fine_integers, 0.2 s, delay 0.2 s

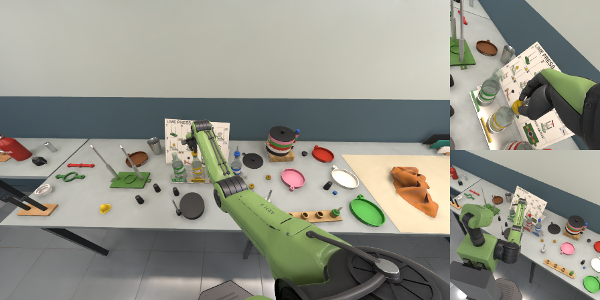R 725 -42 240, 1 0 -100, 97 26 1, 9, tips 15 35 124, 24 58 125, 6 59 125, -10 41 62. Base. Camera 125 -25 783, 69 -22 -69, -30 -95 0
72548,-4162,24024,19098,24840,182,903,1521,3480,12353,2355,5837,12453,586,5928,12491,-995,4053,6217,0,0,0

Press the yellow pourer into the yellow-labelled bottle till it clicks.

72513,-4098,23922,19149,24916,27,0,1532,3627,12322,2319,5700,12436,591,5807,12470,-998,4050,6228,-3,0,1
